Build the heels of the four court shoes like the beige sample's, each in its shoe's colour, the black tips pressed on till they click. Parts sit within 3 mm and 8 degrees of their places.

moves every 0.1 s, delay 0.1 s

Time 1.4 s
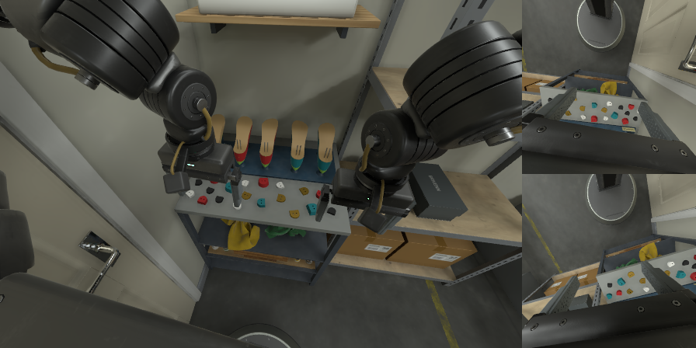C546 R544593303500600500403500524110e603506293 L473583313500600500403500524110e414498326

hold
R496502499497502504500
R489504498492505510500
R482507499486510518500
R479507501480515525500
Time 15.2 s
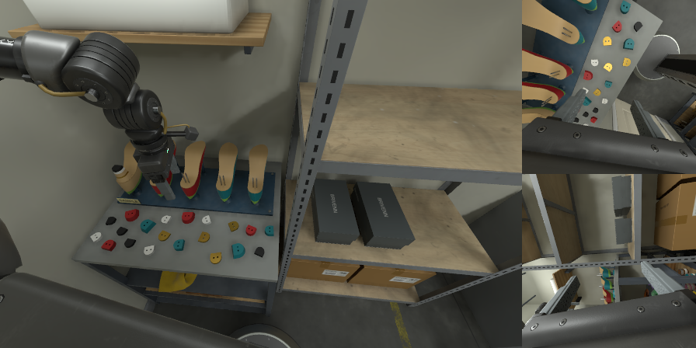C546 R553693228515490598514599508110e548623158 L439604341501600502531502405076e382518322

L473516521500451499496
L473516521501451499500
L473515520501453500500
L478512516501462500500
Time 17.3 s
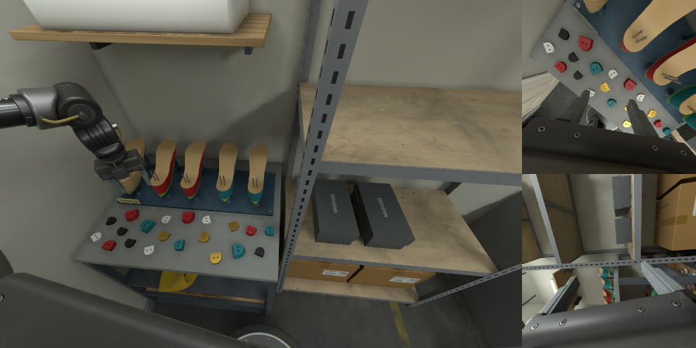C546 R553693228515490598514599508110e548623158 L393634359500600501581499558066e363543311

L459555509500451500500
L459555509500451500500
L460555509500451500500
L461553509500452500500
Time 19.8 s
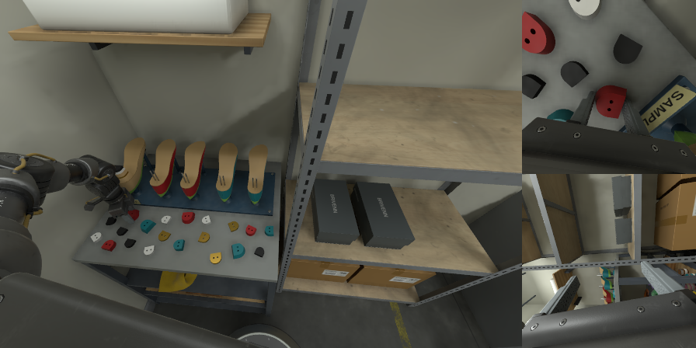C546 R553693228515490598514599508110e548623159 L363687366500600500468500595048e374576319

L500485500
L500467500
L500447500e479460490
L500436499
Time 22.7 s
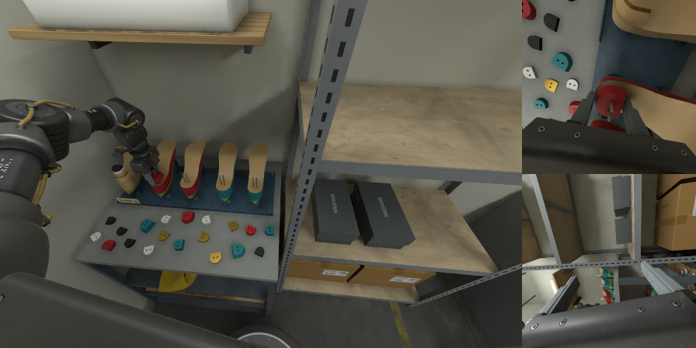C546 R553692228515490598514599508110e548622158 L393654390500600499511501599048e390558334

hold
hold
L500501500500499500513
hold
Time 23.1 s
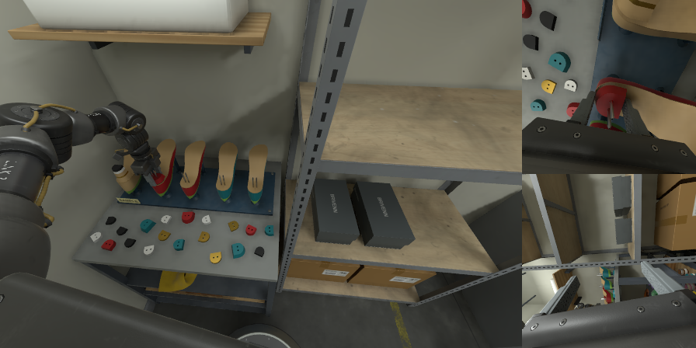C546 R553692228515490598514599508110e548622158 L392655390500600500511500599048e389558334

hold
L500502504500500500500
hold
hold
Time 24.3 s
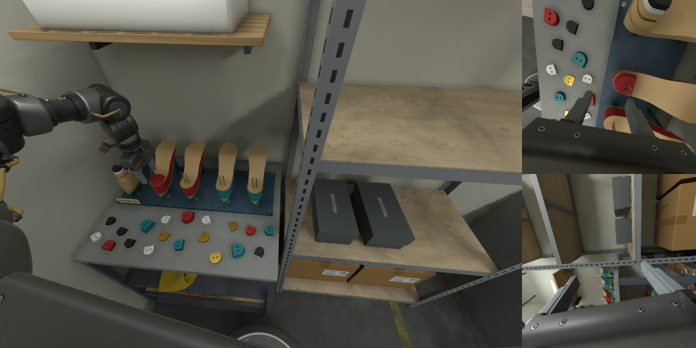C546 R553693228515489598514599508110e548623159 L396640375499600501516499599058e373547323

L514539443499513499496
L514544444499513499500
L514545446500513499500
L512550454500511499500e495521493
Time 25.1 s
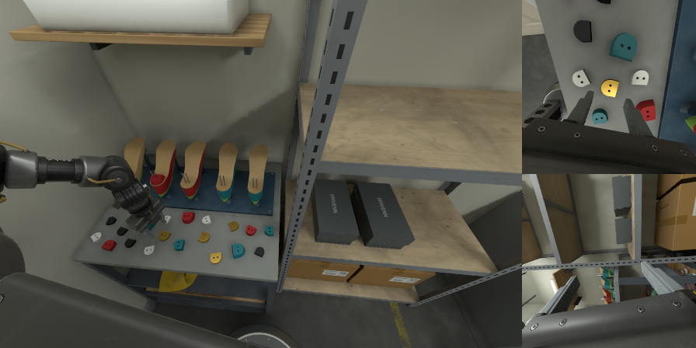C546 R553693228515490598514599508110e548623158 L403676343500600500540500592054e367564316

hold
hold
hold
L500500500
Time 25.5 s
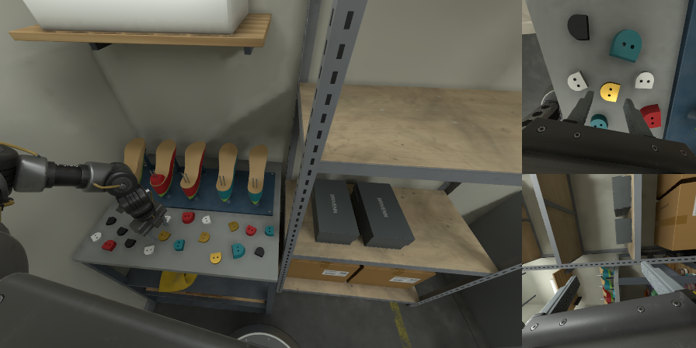C546 R553693228515490598514599508110e548623159 L403678343500600501540500592054e368565316

L501506500
L501516500
L501522500499499500500
L500522501
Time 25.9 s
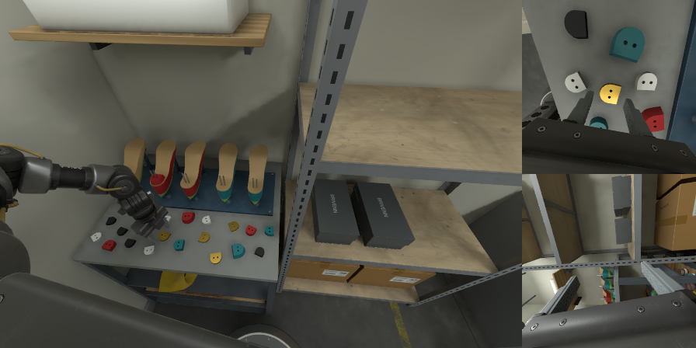C546 R553693228515490598514599508110e548623159 L403683343500600500540500592054e370568318

L500516501500500500482
L500509500
hold
hold
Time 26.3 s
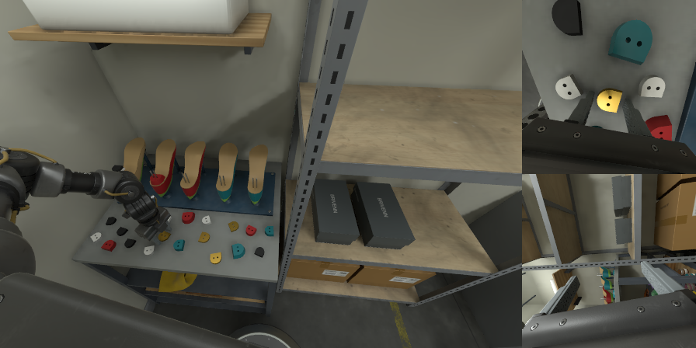C546 R553693228515490598514599508110e548623158 L404687343500600500540500592039e371571318

hold
hold
L500501500500500500496
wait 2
L500487500
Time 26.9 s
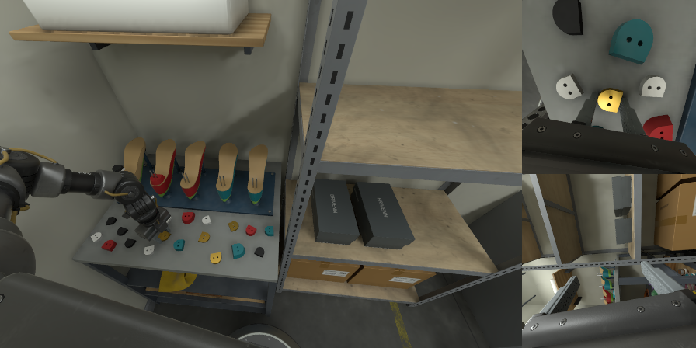C546 R553693228515490598514599508110e548623159 L403687343500600500540500592039e371571319

L500471500
L500453500
L500443499e484469488
L500437500e485468487
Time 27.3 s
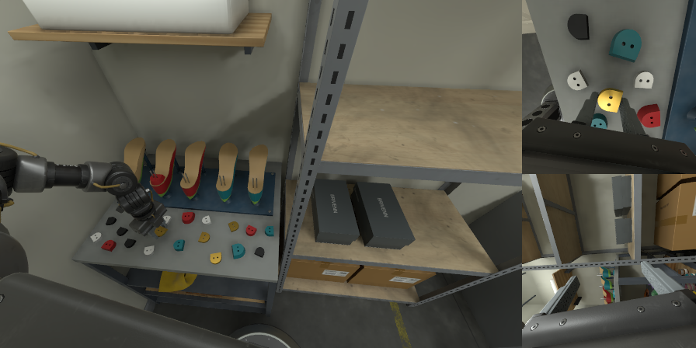C546 R553693228515490598514599508110e548623158 L404671343500600500540500592039e366562314

L499437503499499500500e486470487
L495439512499496500500e489474490
L490445523499492500500e496478495
L484456537499487500500e503482504
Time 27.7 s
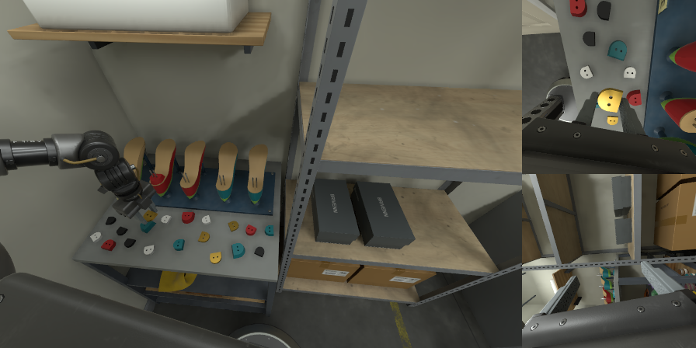C546 R553693228515490598514599508110e548623158 L402647347500600500535500594039e362551310

L480469548500485500500e511485513
L481482556500486501500e521491524
L484490561500488501500e528493531
L490497562500492501500
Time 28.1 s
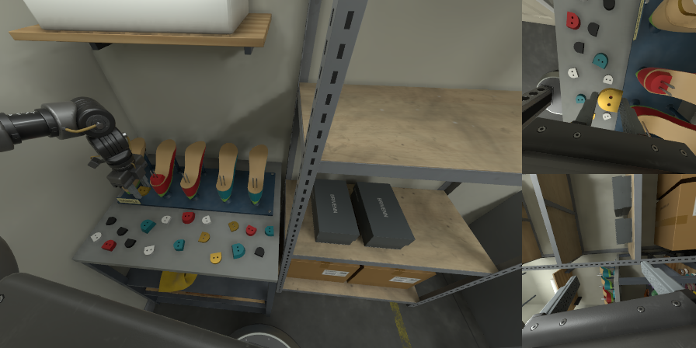C546 R553693228515490598514599508110e548622158 L394638368500600499517501599039e369547318

L494500561501495500500
L497503549
L498503536501499501500
L499502519
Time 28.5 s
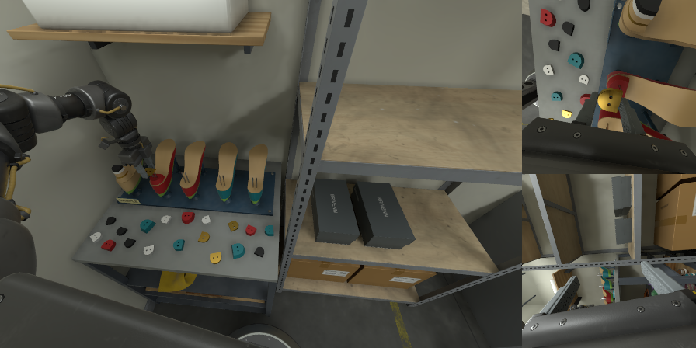C546 R553693227515490598514599508110e548622158 L393638388501600499512500599039e384548331

L500501507
hold
L500500500
hold
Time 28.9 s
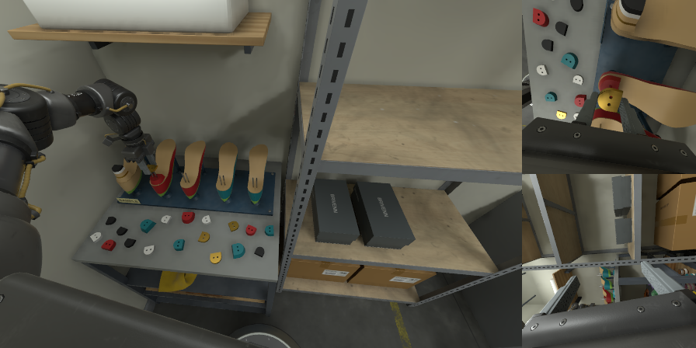C546 R553693228515490598514599508110e548622158 L393639390500600500512500599039e386549333

hold
L500502500
L500505500
L500508499
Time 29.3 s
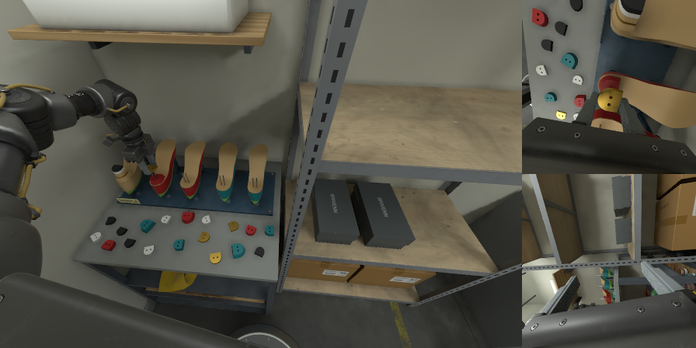C546 R553693228515490598514599508110e548622158 L393640390500600500512500599039e387549333

L500511500
L500516500
L500519500
L500520500
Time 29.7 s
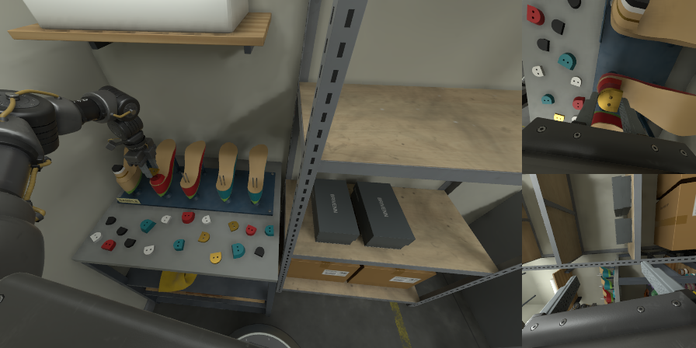C546 R553693228515490598514599508110e548622158 L393645390500600500512500599039e387553333

L500518500
L500511500
L500504500
hold
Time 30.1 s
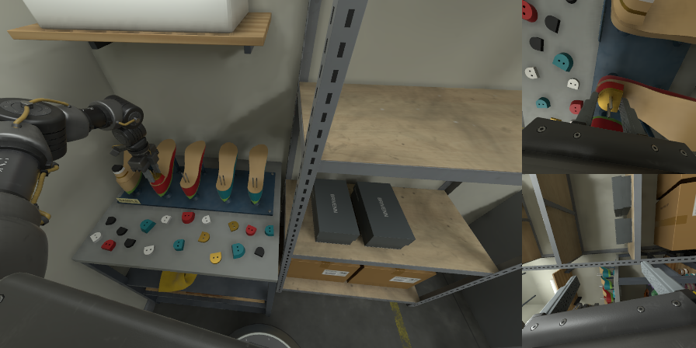C546 R553693228515490598514599508110e548622158 L393650390500600500512500599039e388556334

hold
L500501500500500500513
hold
hold
hold
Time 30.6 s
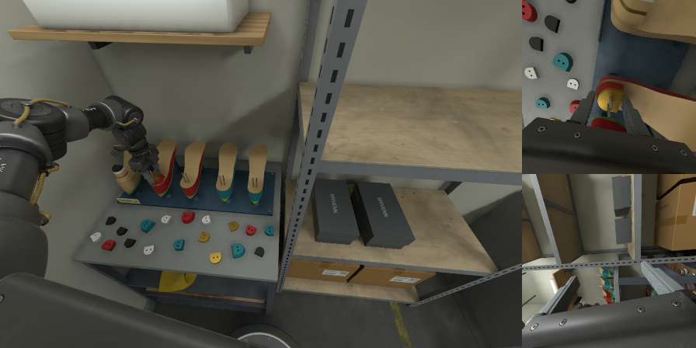C546 R553693228515490598514599508110e548622158 L393651390500600500512500599052e388556334

hold
hold
L500485500
L500470500
L501463500
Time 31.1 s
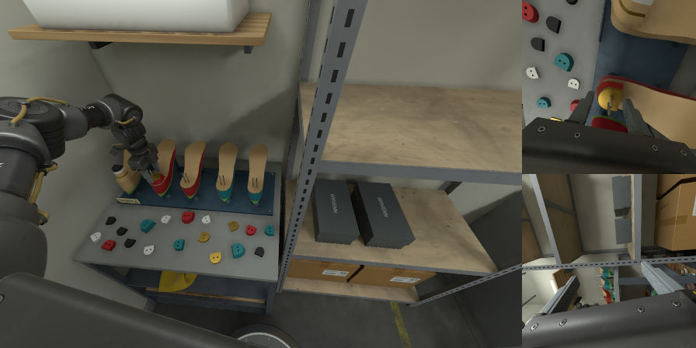C546 R553693227515490598514599508110e548622158 L393645390500600500512500599052e387553333

L499468496500499500500
L492481486500495500500
L482494474500489500500e469493477
L472509459499479500500e458501467
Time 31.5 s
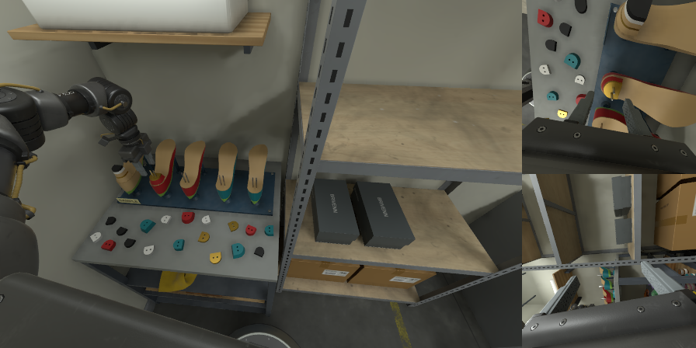C546 R553693227515490598514599508110e548623158 L389637385500600500505500600052e379548328

L467518450499472499500
L467528449500466499500
L469534450500463500500
L470538452500461500500
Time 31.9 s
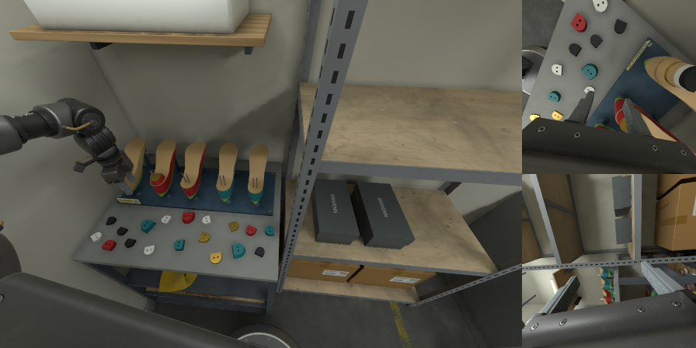C546 R553693228515490598514599508110e548623159 L377647366500600500463500593052e363553312

L470539453500461500500
L470538453500461500500
L469539452500461500503
L470538453500462499500
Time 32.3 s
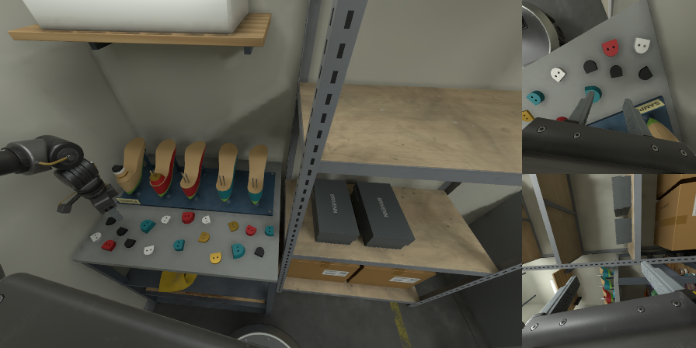C546 R553693228515490598514599508110e548623158 L365663347500600500420500561052e354559298

L471537455500463499500
L478533466500472500500
L486528478500482500500
L494517490500492500500
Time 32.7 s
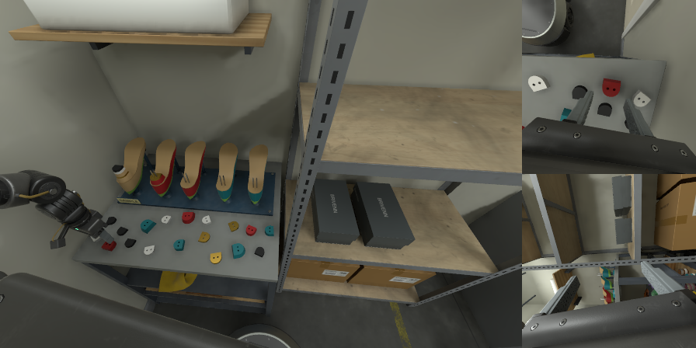C546 R553693228515490598514599508110e548623159 L355676333500600500403500525055e351562291

hold
hold
hold
hold
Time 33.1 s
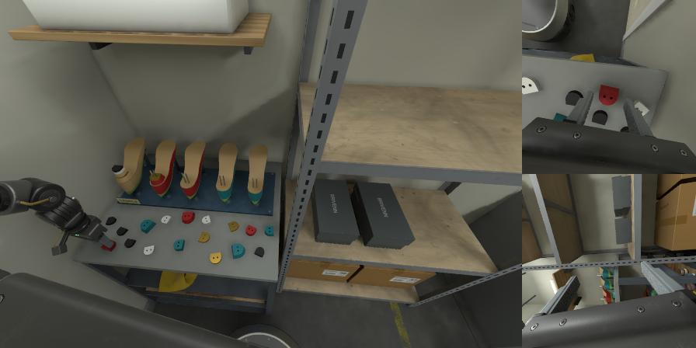C546 R553693228515490598514599508110e548623158 L355678332500600500403500522055e351562291

hold
L501510501
L502520501500501500500e507507513
L502524500
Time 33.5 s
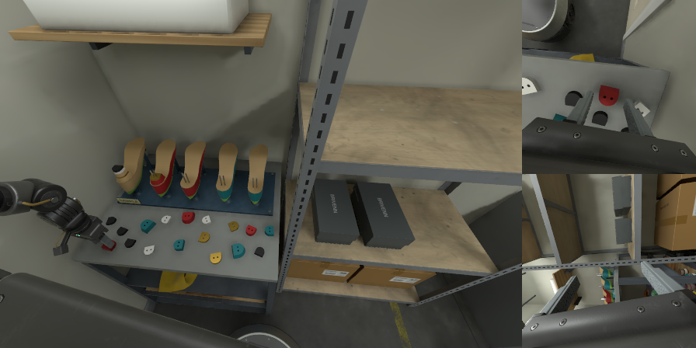C546 R553693228515490598514599508110e548623159 L355681333500600500403500523055e352564293

L501520501500501500482
L500513500
hold
hold
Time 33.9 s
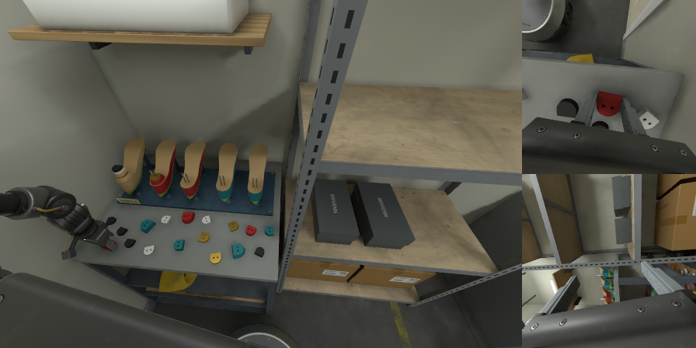C546 R553693228515490598514599508110e548623158 L355687333500600500403500524039e354566296

L501501499500500500500
hold
L500501500500500500497
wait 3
L500484500500503500500
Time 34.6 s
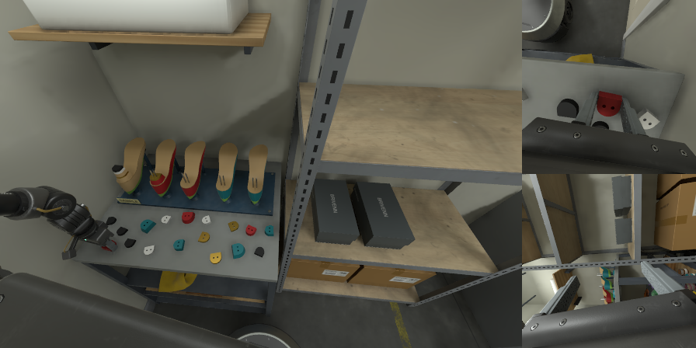C546 R553693228515490598514599508110e548623159 L355687333500600500403500524039e354566296

L500466500500508500500
L500447500500521500500
L501437500500535500500
L502433503500545500500
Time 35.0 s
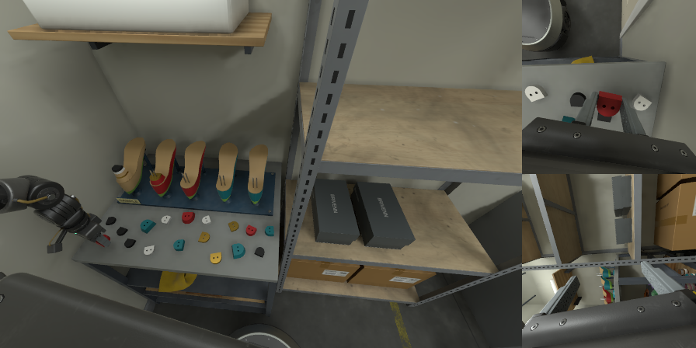C546 R553693228515490598514599508110e548623158 L355669333500600500412500548039e349559287

L505438506500550500500
L509448515500552500500
L514459523499553500500
L520472532499553500500
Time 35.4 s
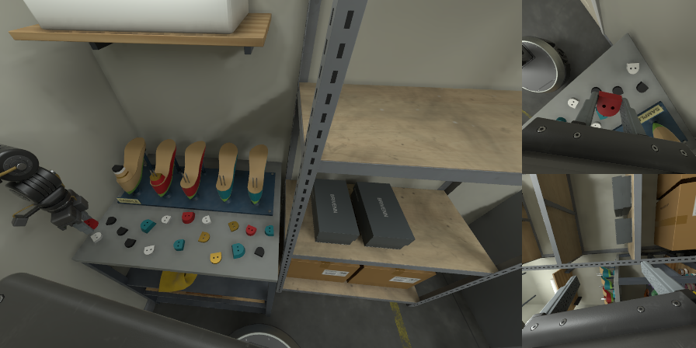C546 R553693228515489598514599508110e548623159 L358648338500600501463500593039e347555283

L524480539499553500500
Re499500500 L527487543500552500500e519495543
L529490545500552500500e522492546
L529491546501552501500
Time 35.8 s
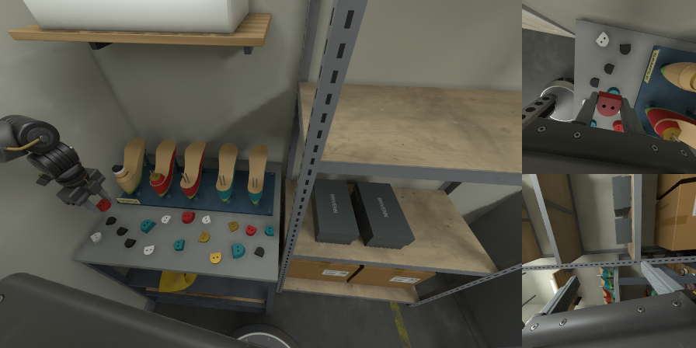C546 R553693228515490598514599508110e548623158 L369642354501600500533500594039e354553298

L530492546500552501500
L530493547500553500500e533489546
L530493548500553500500e538487546
L531495550501552500500e544490545
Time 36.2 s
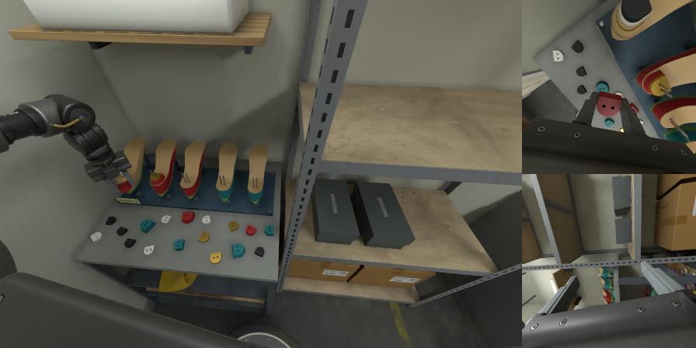C546 R553693228515490598514599508110e548623158 L380639372500600499587500549039e367549317

L533499551500549500500e549494546
L528502544500540500500
L522502534501529500500
L512502518501516500500
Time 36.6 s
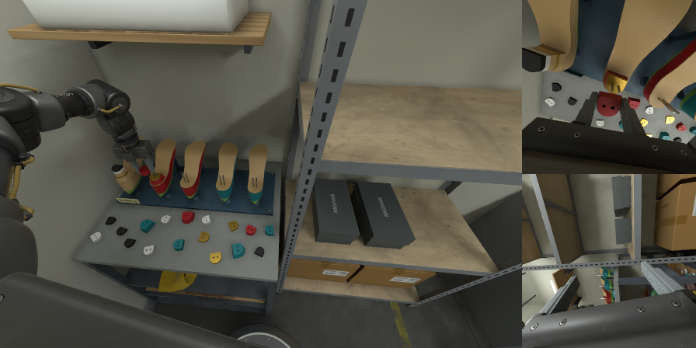C546 R553692227515490598514599508110e548622158 L391638389500600499600500495039e386548332

L504501507
hold
hold
hold
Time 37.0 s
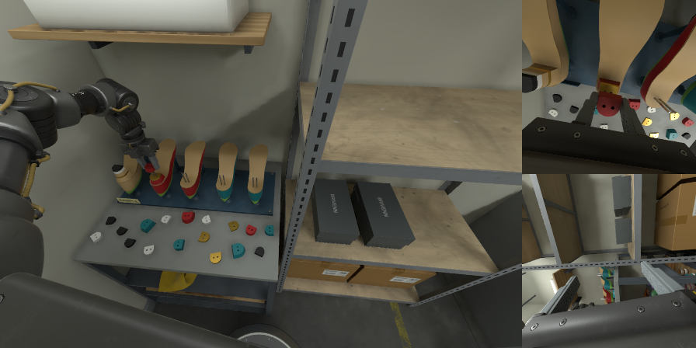C546 R553692228515490598514599508110e548622158 L393639391500600500599500489039e389548334

L500502500
L499505500500501500500
L499510499
L499515500
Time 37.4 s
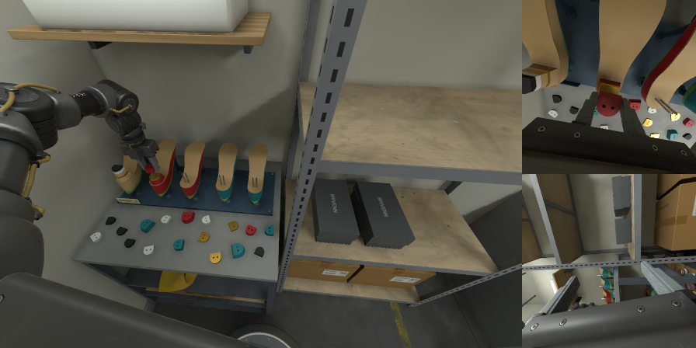C546 R553692228515490598514599508110e548622158 L392641391500600500599500489039e388549334

L500521500
L500524500
L500516500
hold
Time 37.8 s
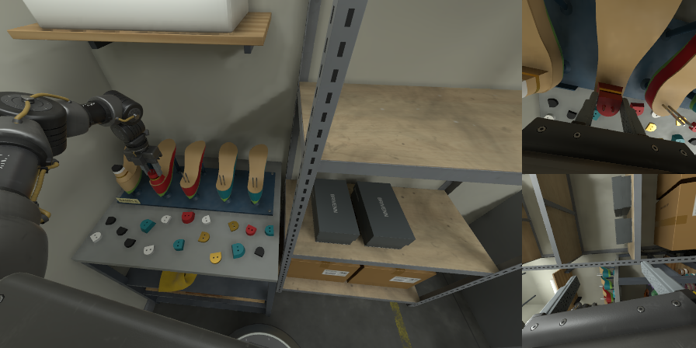C546 R553692228515490598514599508110e548622158 L392649391500600500599500489039e390554335

hold
L500501500
L500501500500500500513
hold
hold
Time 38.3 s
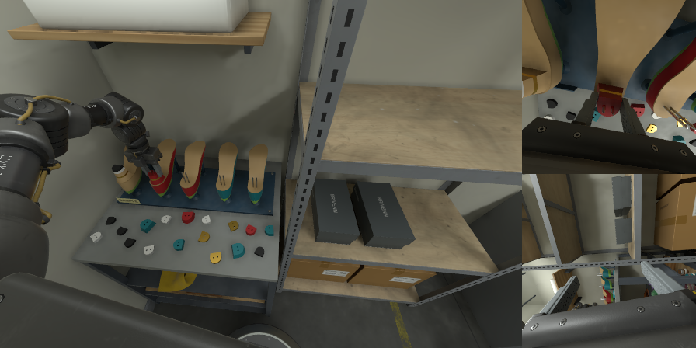C546 R553692228515490598514599508110e548622158 L392649391500600500599500489043e390554335

hold
hold
hold
hold
L499497485
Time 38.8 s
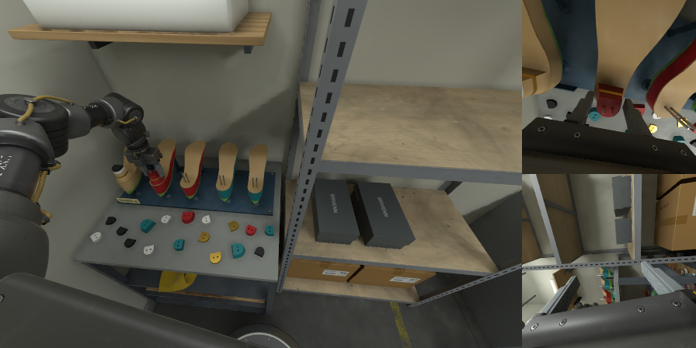C546 R553692228515490598514599508110e548622158 L392649391500600500599500489052e390554335

L498497469500497500500
L500505459500483500500
L505516459500468500500
L510526466499457500500
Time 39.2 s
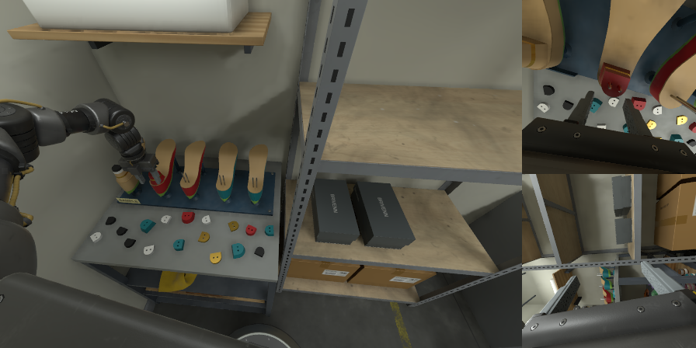C546 R553692228515489598514599508110e549622159 L393651378500600500600500510052e377555326

L513531474499452500500
L514533479500449500500e495520494
L513532479500449500497e497518495
L513532478500449499500
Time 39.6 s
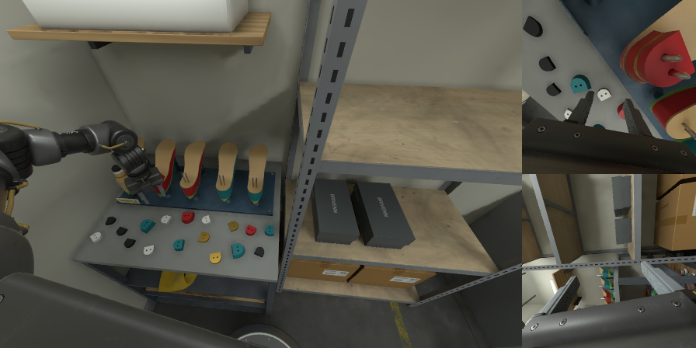C546 R553693227515490598514599508110e548623158 L397664368500600500572501570049e373563322

L512532478500451499500
L509530483500461500500
L506526489500474500500
L503517495500487500500
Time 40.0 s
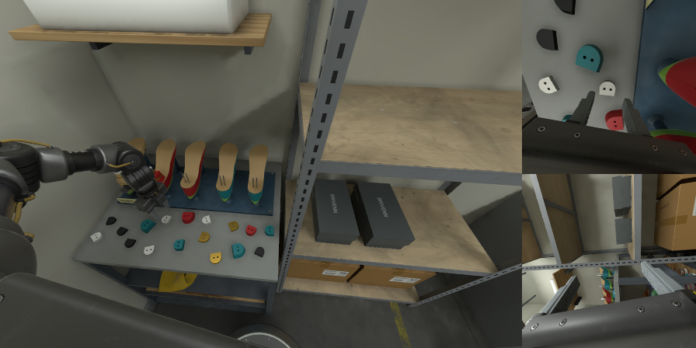C546 R553693228515490598514599508110e548623158 L401676361500600500526500597049e373571320

hold
L501500500
hold
hold
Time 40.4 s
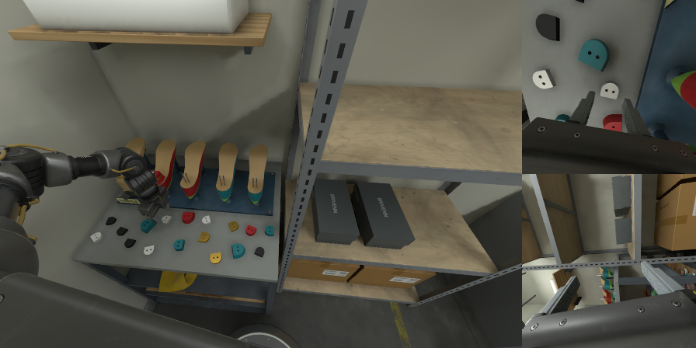C546 R553693228515490598514599508110e548623159 L401678361500600500522500598049e374572320

hold
L500510501
L501520500500501500500
L501524500
L500520500
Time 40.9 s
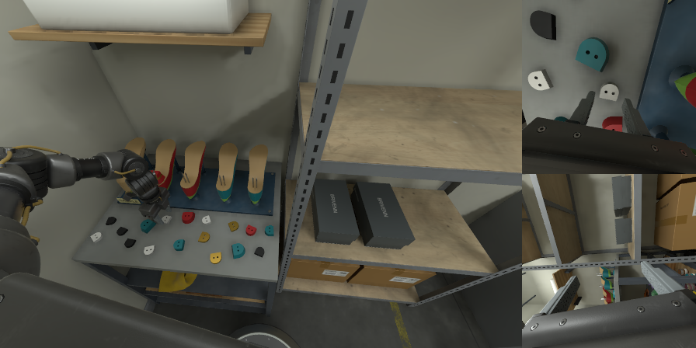C546 R553693228515490598514599508110e548623159 L402683361500600499523500597049e376575321

L500512500
L500505500
hold
L500500500500500500484
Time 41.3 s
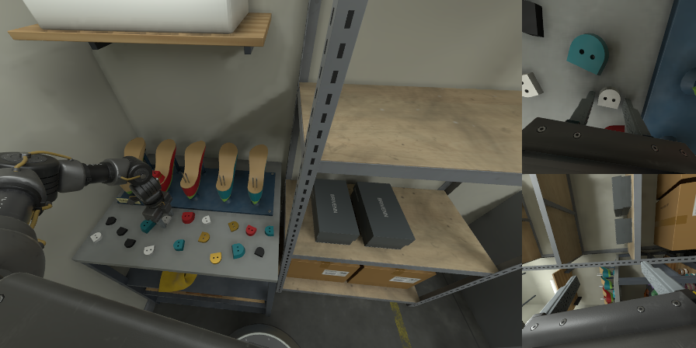C546 R553693228515490598514599508110e548623158 L402687361500600500523500597049e377577322

hold
L500501500
hold
hold
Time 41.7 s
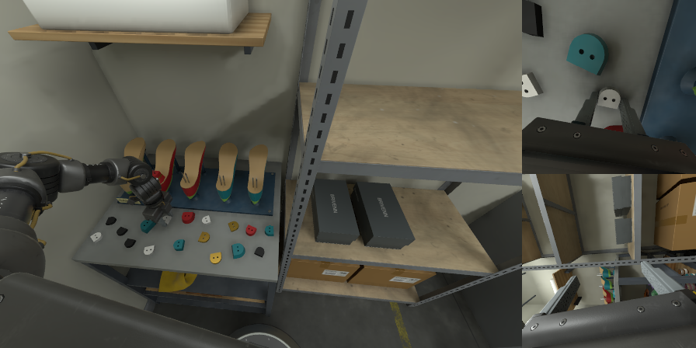C546 R553693228515490598514599508110e548623158 L402687361500600500523500597036e377577322

hold
L500501499500500500496
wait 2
L500486499500499500500
L500468499500496500500
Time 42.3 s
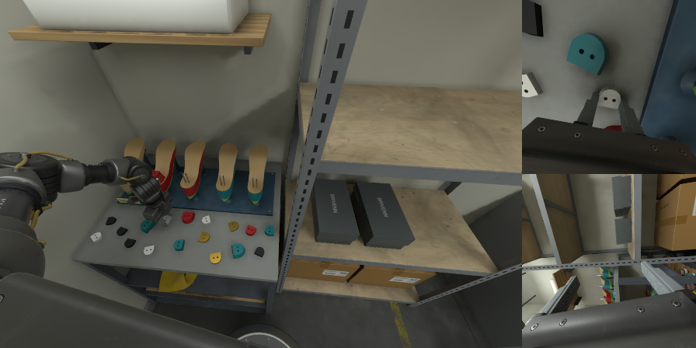C546 R553693228515490598514599508110e548623158 L402685361500600500523500597036e376576321

L500449501500489500500e485470495
L500439500500480500500
L498436502500469500500
L495439504499460500500
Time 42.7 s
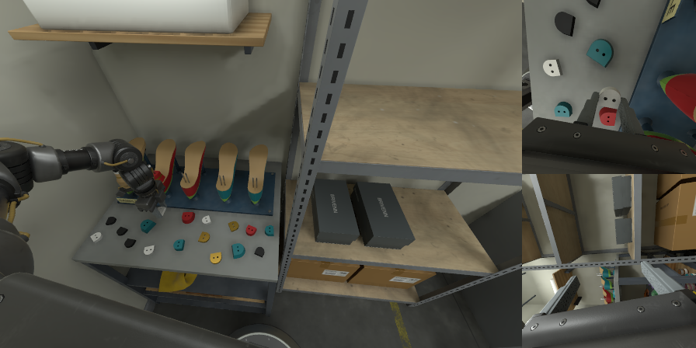C546 R553693228515490598514599508110e548623158 L402667361500600501504499600036e371568319

L492451506499454500500
L491461507499450500500e496482498
L490470508499450500500e498480499
L489472511499450500500e501475503
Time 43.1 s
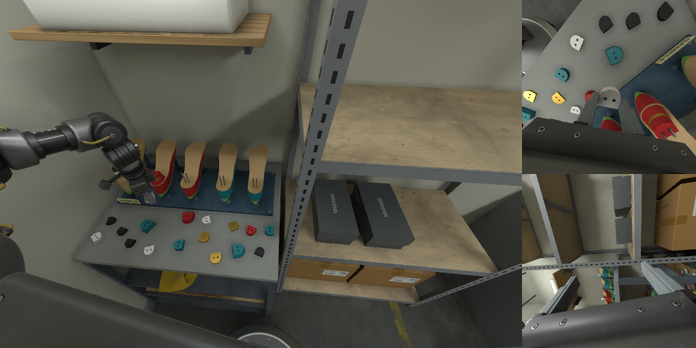C546 R553693228515489598514599508110e548623159 L398647364500600500438500578036e367558316

Re500501499 L489476519500450500500e507474509
L489479530500451500500e517475516
L490487546500461501500e529484528
L492496557500473501500e542497537
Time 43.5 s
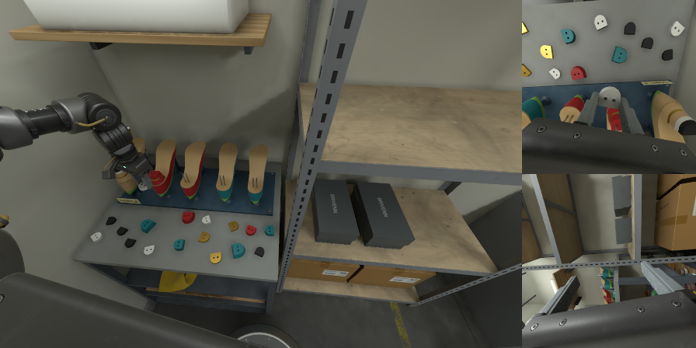C546 R553693228515489598514599508110e548623159 L394639375501600500403501526036e373548323

L496502553500484501500e544504537
L498504540500491501500
L499502522501496500500
hold
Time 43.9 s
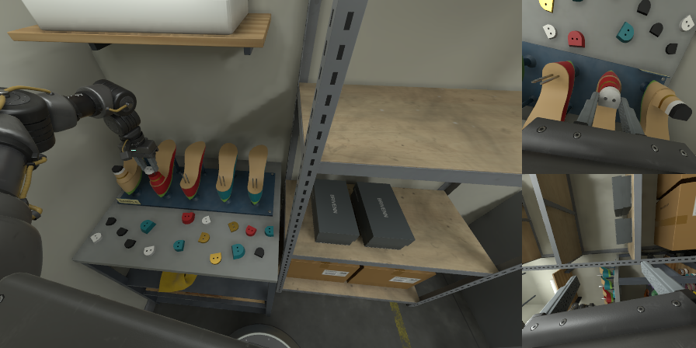C546 R553693227515490598514599508110e548623159 L392640391500600499400500510036e388551333

hold
hold
hold
hold
